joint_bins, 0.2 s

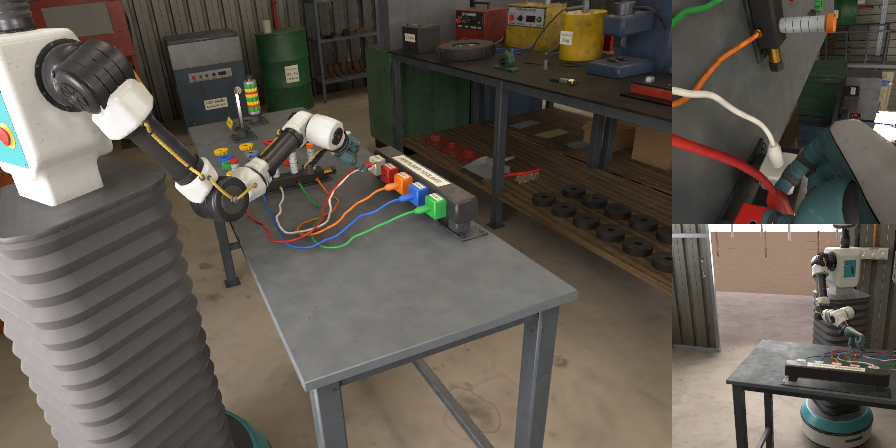R joints 25 8 85 22 -56 -76, 641 -282 973, 60 -39 -70, 54 84 0, 5, tips 15 33 124, 15 61 125, 7 45 63, -10 43 56, -22 42 51. Torso joints 452. Base. Camera -476 -1048 1474, 70 55 -44, 58 -81 -9

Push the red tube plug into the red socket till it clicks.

127 128 129 128 128 128 0 128 128 128 128 128 128 128 128 128 128 128 128 128 128 128 128 128 128 128
